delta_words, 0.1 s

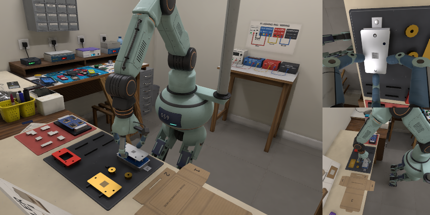R -92 471 661, 8 99 8, -92 10 -39, 53, tips 0 -37 138, 29 17 133, -29 16 133. Base. Camera 514, 2 41 91, 100 -6 0

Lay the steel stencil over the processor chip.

R down 3 tipaway 0 close 15t500506498i493496497m507497497 B500500500
